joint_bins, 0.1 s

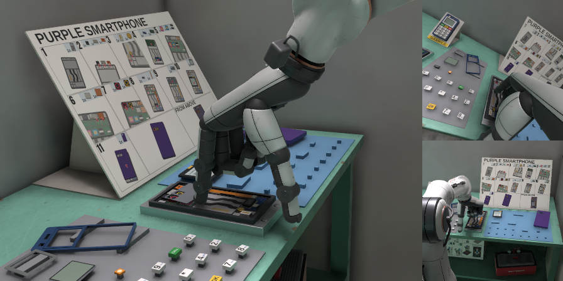R joints -8 -8 119 -21 42 14, 562 74 806, -5 9 -99, 98 -16 -7, 92, tips 22 -11 176, 21 142 178, 9 62 105, -14 57 94, -30 56 84. Torso joints 238. Base. Camera 281 654 1098, 47 -83 -30, -88 -47 -5

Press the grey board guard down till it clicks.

133 128 127 137 129 114 173 128 128 128 128 128 128 128 128 128 128 128 128 128 128 128 128 128 128 128
